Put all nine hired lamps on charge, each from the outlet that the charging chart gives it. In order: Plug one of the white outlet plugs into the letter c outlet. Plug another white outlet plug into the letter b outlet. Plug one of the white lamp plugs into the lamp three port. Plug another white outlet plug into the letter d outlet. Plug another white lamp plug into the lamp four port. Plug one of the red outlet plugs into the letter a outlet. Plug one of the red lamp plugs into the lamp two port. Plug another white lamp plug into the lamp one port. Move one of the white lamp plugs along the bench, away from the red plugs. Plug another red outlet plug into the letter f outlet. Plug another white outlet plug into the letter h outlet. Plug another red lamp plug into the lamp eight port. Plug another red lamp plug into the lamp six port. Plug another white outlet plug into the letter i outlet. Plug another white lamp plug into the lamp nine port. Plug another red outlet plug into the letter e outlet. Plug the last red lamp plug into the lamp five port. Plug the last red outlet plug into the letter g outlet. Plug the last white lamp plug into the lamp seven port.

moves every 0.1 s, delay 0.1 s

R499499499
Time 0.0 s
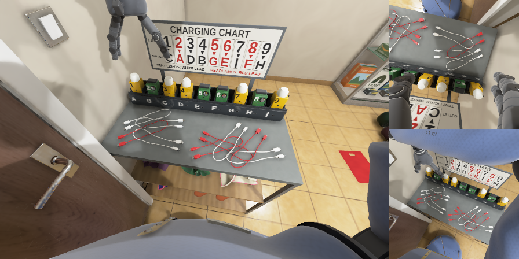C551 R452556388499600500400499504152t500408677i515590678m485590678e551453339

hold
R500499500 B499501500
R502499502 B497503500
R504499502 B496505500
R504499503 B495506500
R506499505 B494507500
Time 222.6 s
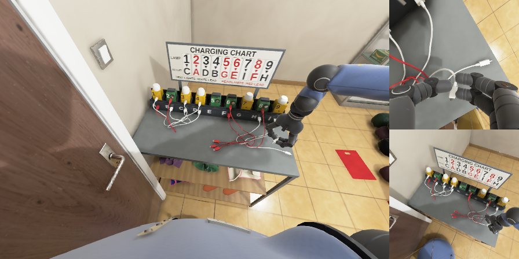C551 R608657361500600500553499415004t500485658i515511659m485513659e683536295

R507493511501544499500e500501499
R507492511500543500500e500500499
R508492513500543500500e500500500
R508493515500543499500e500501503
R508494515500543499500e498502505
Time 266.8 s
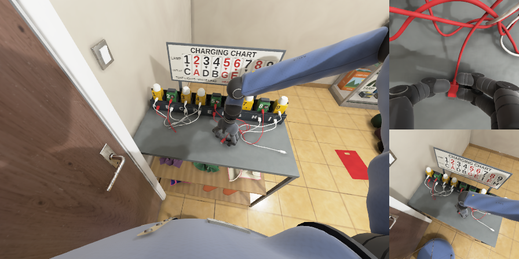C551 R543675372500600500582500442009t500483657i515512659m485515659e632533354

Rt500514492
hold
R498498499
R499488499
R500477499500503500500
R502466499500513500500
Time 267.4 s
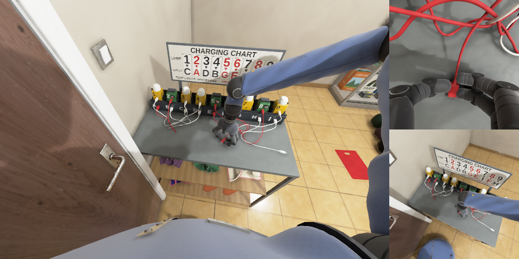C551 R543674372500600500582500442008t500483657i515512659m485515659e632532353

R505462498500524499500e512480489
R510465498500534499500e513482487
R513469498499540500500e518487484
R515474498499542500500e520492483
R516476499500543499500e519494484
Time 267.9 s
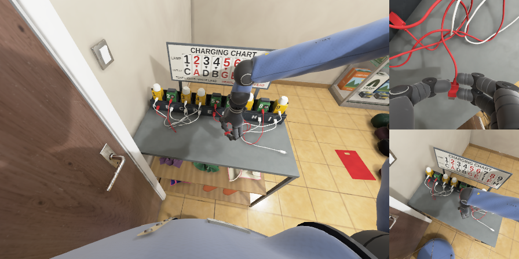C551 R548655372500600500538500407008t500483657i515512659m485515659e642521345

R516479499500543499500e519496484
R517481499499542500500e519497483
R518484500499542500500e517500484
R519487502499543499500e519502484
R520490507500543499500e517503485
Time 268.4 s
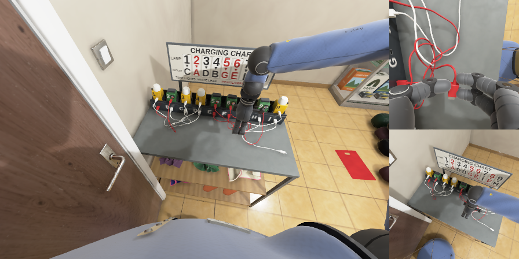C551 R557646372500600500467500406008t500483657i515512659m485515659e649519338

R522493511500543500500e515503485
R521494516499542500500
R521495520499542500500
R519497525500542500500
R517498530500540499500e503507499
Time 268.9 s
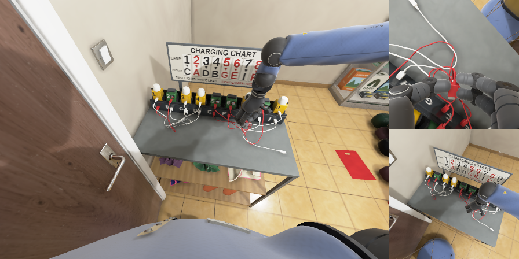C551 R570642381499600499406498466008t500483657i515512659m485515659e658522330

R513501538500534499500e496504506
R509508542501526500500e493508510
R506524533501514500500e491516513
R503537520
R501540509
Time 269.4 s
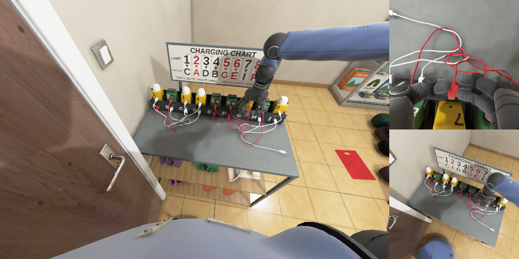C551 R576650399498600498401498513008t500483657i515512659m485515659e654528336

R500535502
R498526498
R498518498e498509503
R499508499501500500500e498505502
R499502499
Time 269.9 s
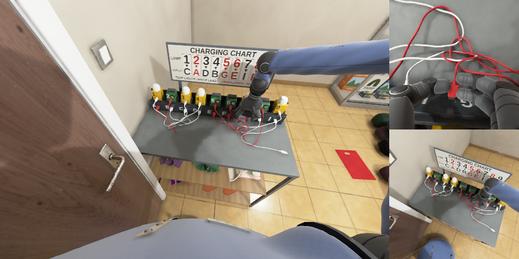C551 R576665401498600499401499513008t500483657i515512659m485515659e652535338

hold
hold
R499499499501500500500
R499500500503499500500
R499500501505497500500
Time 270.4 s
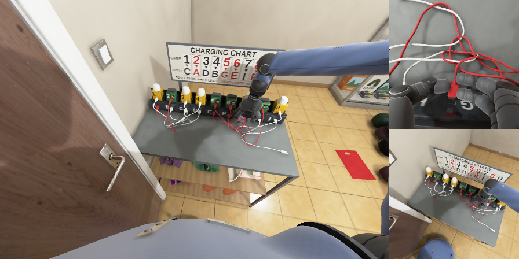C551 R576665401498600500401498513008t500483657i515512659m485515659e653535337

R499501501507497500500
R499501500507497500500
R500501500507497500500
R499501501507497500500
R499500502
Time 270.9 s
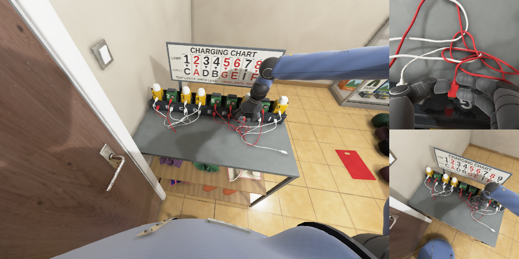C551 R576666402498599511400497507008t500483657i515512659m485515659e656536334

R500499504
R500499505
R500499505
R500498505
R500498506
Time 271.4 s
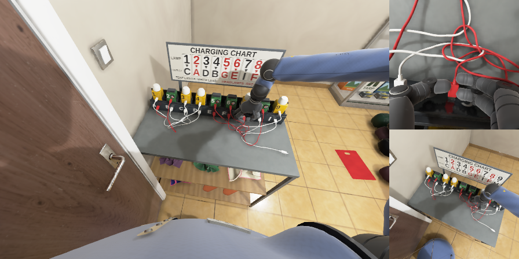C551 R577667404498599514400497506008t500483657i515512659m485515659e657537334

R500498507
R501498508
R501498509
R501498508
R499499499
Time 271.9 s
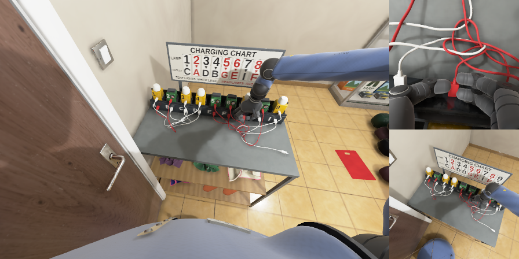C551 R577667406498599514400497506008t500483657i515512659m485515659e656537335

R499499499
hold
hold
hold
hold
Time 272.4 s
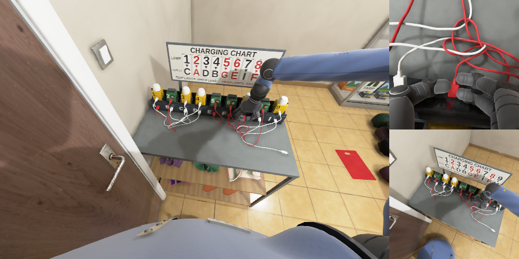C551 R577667406498599514400497506008t500483657i515512659m485515659e656538334

hold
R499498499
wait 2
Rt500512494i500490495m500488495
Rt500505498i500498498m500496498
Rt500496501i500507500m500505500
Rt500493502i500510501m500508501
Rt500492502i500510501m500508500
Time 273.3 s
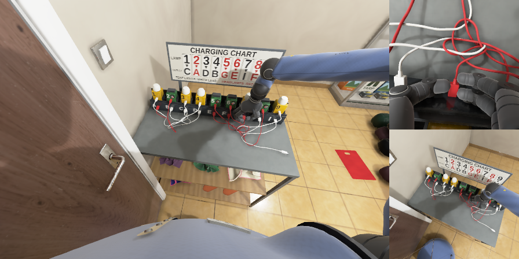C551 R577667406498599514400497506013t500481657i515516659m485517659e656537334

Ri500506501
Rt500498500m500502500
hold
Rm500499500
Rt500501500
R499492497
R498482493
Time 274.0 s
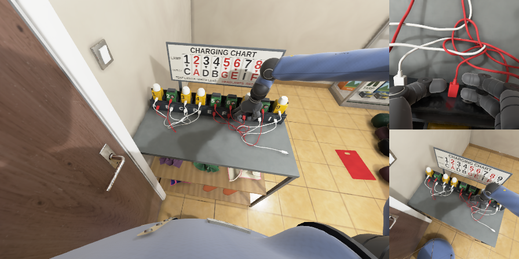C551 R577667406498599514400497506026t500475659i515523660m485523660e656537334

R498468491
R499456491e508480489
R500452484500502500500e510476485
R501457469499507500500e513480481
R507470456498515500500e515488478
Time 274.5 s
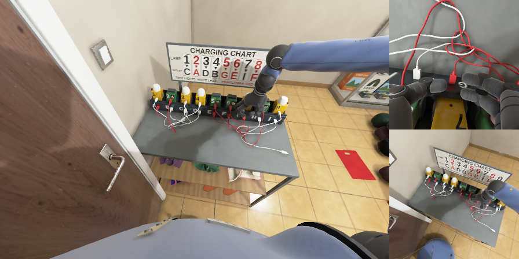C551 R577648399498599515400497508025t500476659i515523660m485523660e662527326

R513484451497525500500
R519496451496533500500
R524502455496537500500
R528505461496539501500e520508473
R531506467496541502500e521510470
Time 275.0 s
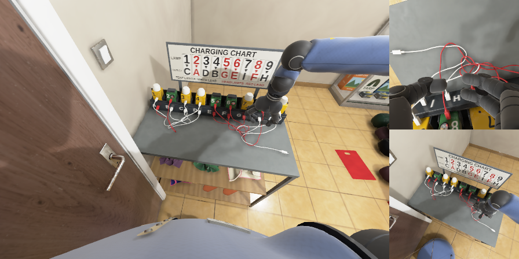C551 R587642375504599510419497559025t500476659i515523660m485523660e673528313

R533507472496541502500e522512468
R534509473496541502500e522512465
R535512474497541502500e521511463
R536516475498540502500e522513458
R535521478499537503500e521517456
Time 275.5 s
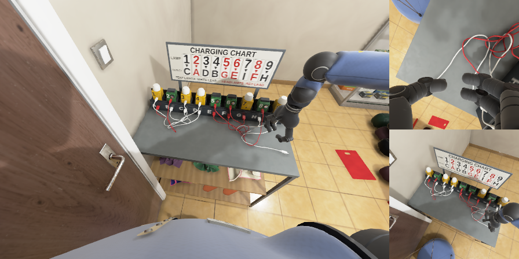C551 R605648360503600502483499599025t500476659i515523660m485523660e684534293

R533528481499533503500e518521460
R526532486499525502500
R516534492500515501500
R507530496501506500500
R501522498
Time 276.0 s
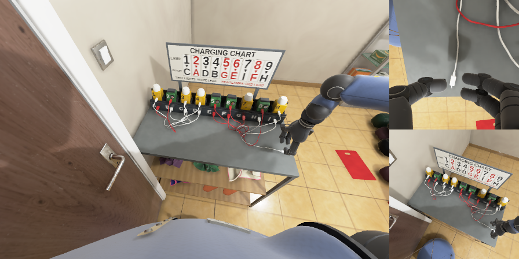C551 R619665353499600500529501596025t500476659i515523660m485523660e689543282

R499513499
R499505499
hold
hold
R499498499
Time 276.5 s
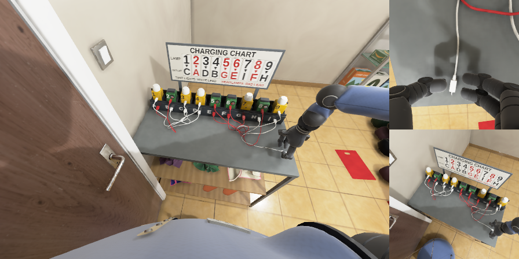C551 R619671353499600500529500596025t500476659i515523660m485523660e689544282

hold
hold
R498498499
hold
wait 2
R499504500500501499500t500505500i500495500m500495500
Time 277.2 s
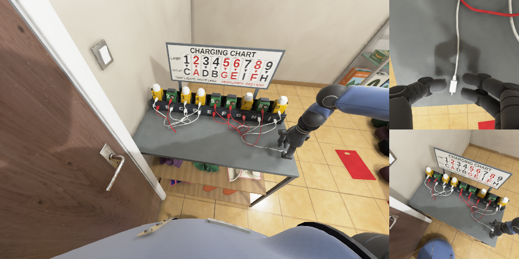C551 R619671352499600500529500596025t500476659i515523660m485523660e689544282

R500509500e497499507
R499510499i500495500e498500505
R499506499500500500500t500503500i500495500m500495500e499502502
Rt500503500i500495500m500495500e500504500
Rt500503500i500495500m500495500
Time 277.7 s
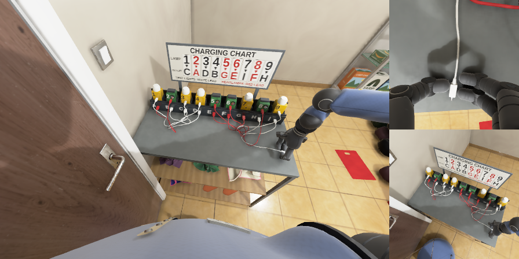C551 R619675352500600500530500595013t500481659i515517660m485517660e688544284

Rt500504500i500495500m500495500
Rt500499500i500495500m500501500
Ri500495500m500501500
Ri500494500
Ri500494500
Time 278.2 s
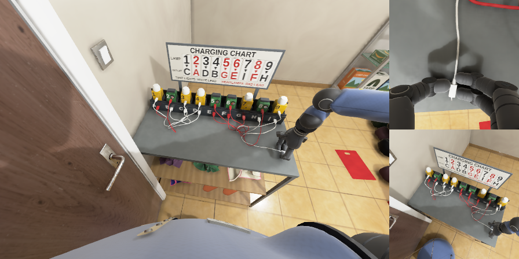C551 R619675353500600500530500595008t500482659i515510661m485515660e688544284

R499499499t500501500i500499500
Rt500508497i500496497m500494498
Rt500514493i500491494m500490495
Rt500517490i500487492m500486493
R499497499
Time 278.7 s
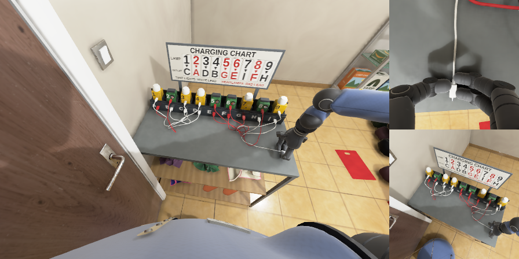C551 R619675353500600500530500595004t500484658i515508660m485514660e688544284

R499487499t500516490
R497475500500498500500m500487493
R489463502500490500500i500487492
R480457506500481499500
R469461510499472499500e489482526
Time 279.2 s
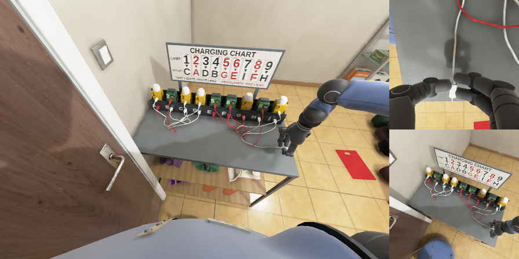C551 R615661354500600501516499599004t500484658i515508660m485513660e688540284

R461468514499465500500e484480535
R458475515499461500500e482483538
R458479516499460500500e481485538
R459482517499460500500e478484539
R459485519500459500500e475485539
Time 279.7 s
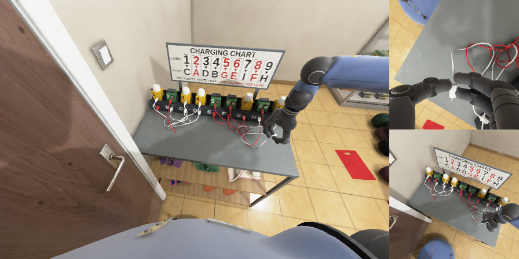C551 R596649362500600500454500589004t500484658i515508660m485513660e680532301

R459488523500459501500e473487539
R461490527499460501500e471489539
R467493535499462500500e469491539
R474496542500466500500e471492534
R484501548500474501500e474497529
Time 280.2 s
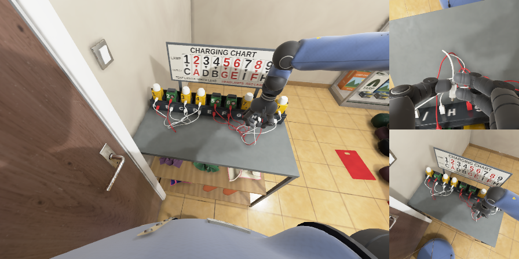C551 R577644377501600498406501535004t500484658i515508660m485513660e664524323

R494506550501482501500e479502523
R501510544501491500500
R504512536
R504511526
R503507518
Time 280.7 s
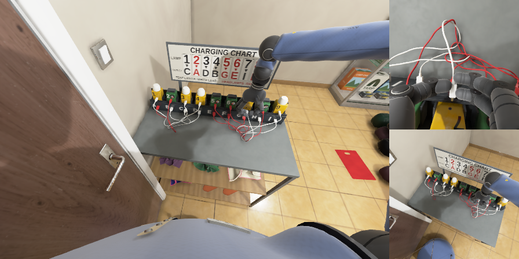C551 R576650402500600497401501512004t500484658i515508660m485513660e651525337

R502502508
hold
hold
hold
R499499500
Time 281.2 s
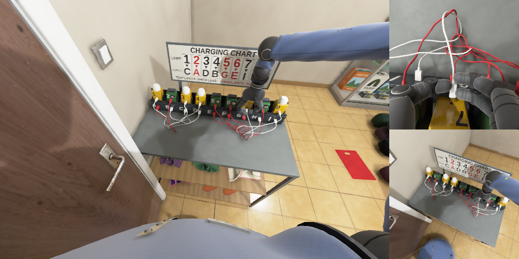C551 R576651404500600498401501513004t500484658i515508660m485513660e650525338

hold
hold
hold
R499498500501503500500
R499499501502504501500
R500499502502503500500
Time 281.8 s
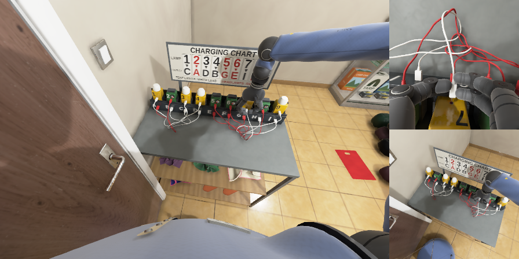C551 R576651405500600499401500514004t500484658i515508660m485513660e650526338

R500499503501501500500
R499498504
R500498504
R500498505
R500498506e495499504
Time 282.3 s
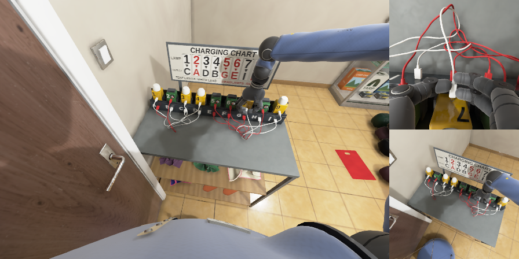C551 R577651407500600500401500517004t500484658i515508660m485513660e650526338

R500498507
R500498507
R500498507
R500498508
R499499499
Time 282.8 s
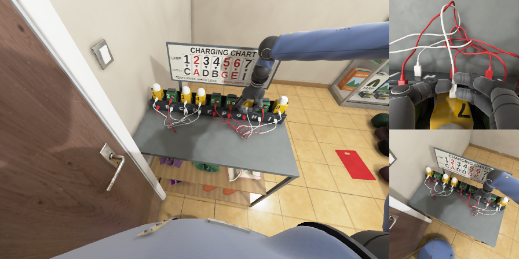C551 R577651409500600500401500517004t500484658i515508660m485513660e649526340

hold
R499499499
hold
hold
hold
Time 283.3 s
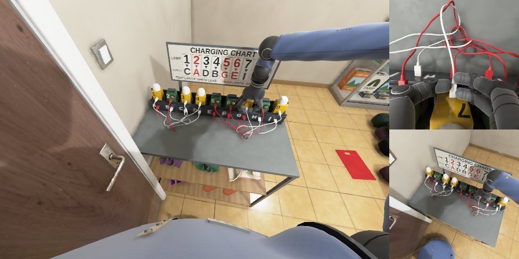C551 R577651408500600501401500517004t500484658i515508660m485513660e650526338

R498498499
R498498498
R498498497
hold
hold
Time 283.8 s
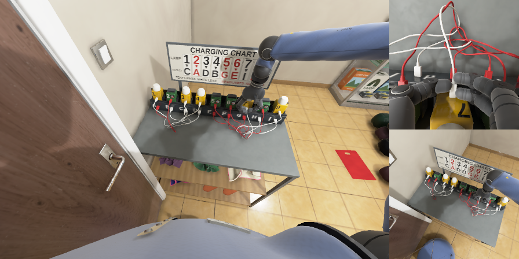C551 R577651408500600501401500517004t500484659i515508660m485513660e650526338

hold
Rt500514492i500490494m500489494
Rt500503497i500503498m500500498
Rt500489500i500513499m500513500
Rt500483502i500520500m500514500
Rt500482503i500520502m500516501
Rt500491501i500513501m500509500
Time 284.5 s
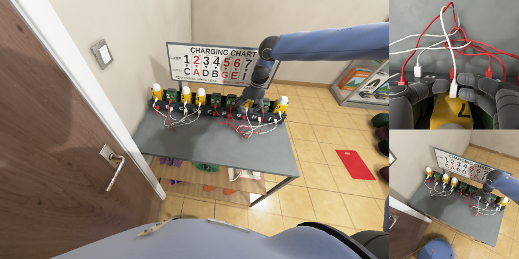C551 R577651408500600501401500517029t500472659i515522659m485525660e650526338

Rt500498500i500505500m500504500
Rt500501499
Rt500501499
hold
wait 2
R498496495
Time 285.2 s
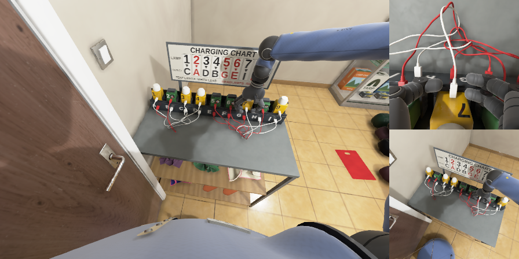C551 R577651408500600501401500517040t500468659i515530660m485531660e650526338

R497492486
R495485476
R494478468
R493470465e511486485
R492462465499501500500e510481484
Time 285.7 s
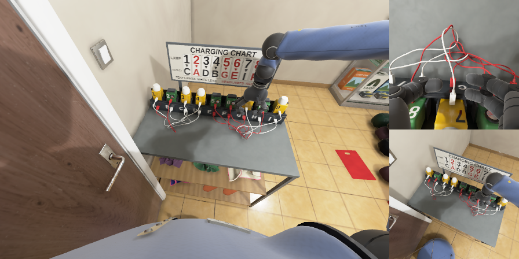C551 R574642395500600502401499517040t500468659i515530660m485531660e655521332

R493457467e509480484
R494454470e508480484
R495454473e507480484
R494456476e505482486
R495461480498501499500e501476488
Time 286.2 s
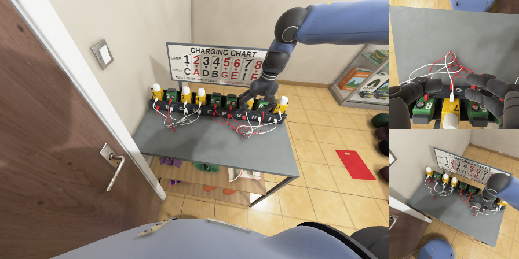C551 R572619380500600502402499517040t500468659i515530660m485531660e660510323

R496467483e497466487
R496473486e495463486
R497479490e496468487
R498487494e496479492
R499494497e499491496
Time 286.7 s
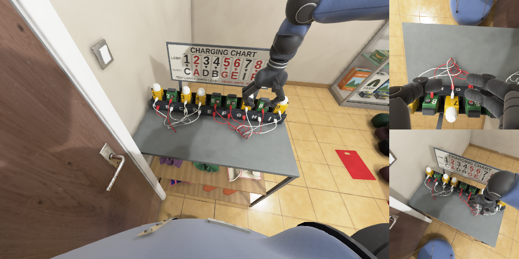C551 R571607374500600500402500518040t500468659i515530660m485531660e657493317

hold
hold
hold
hold
hold
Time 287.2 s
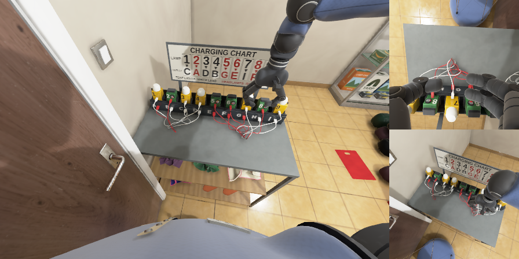C551 R571607374500600500402500518040t500468659i515530660m485531660e657492317

hold
hold
hold
hold
hold
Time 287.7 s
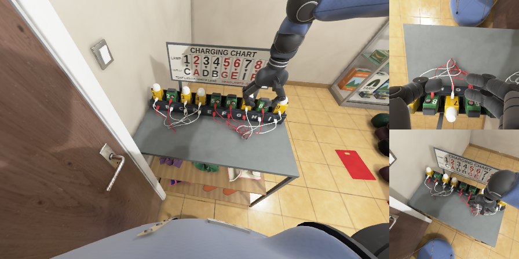C551 R571607374500600500402500518040t500468659i515530660m485531660e657492317

done
